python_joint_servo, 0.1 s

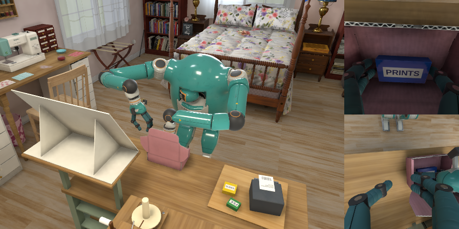R joints 86 71 -46 117 98 -87 -23, 452 -158 138, 1 27 -96, 2 96 27, 37, tips 0 -28 145, 12 26 147, -12 26 147. L joints 99 35 -73 98 69 -87 -7, 494 -9 20, 17 -1 -98, 2 100 0, 111, tips 0 64 145, 12 -66 146, -12 -62 147. Torso joints 403. Base. Camera 1393 394 884, -79 -33 -52, -39 92 1
right.servo_j([1.496, 1.244, -0.811, 2.045, 1.708, -1.510, -0.402])
right.gripper.move(0.037)
right.move_thumb(0.000, -0.028, 0.145)
right.move_index(0.012, 0.026, 0.147)
right.move_middle(-0.012, 0.026, 0.147)
left.servo_j([1.719, 0.604, -1.269, 1.714, 1.211, -1.522, -0.115])
left.gripper.move(0.111)
left.move_thumb(0.000, 0.064, 0.145)
left.move_index(0.012, -0.066, 0.146)
left.move_middle(-0.012, -0.062, 0.147)
torso.move(0.403)
base.move(0.000, 0.000, 0.000)

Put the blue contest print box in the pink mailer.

right.move_index(0.012, 0.026, 0.146)
left.servo_j([1.729, 0.607, -1.261, 1.725, 1.220, -1.535, -0.108])
left.gripper.move(0.110)
left.move_index(0.012, -0.064, 0.146)
left.move_middle(-0.012, -0.063, 0.147)
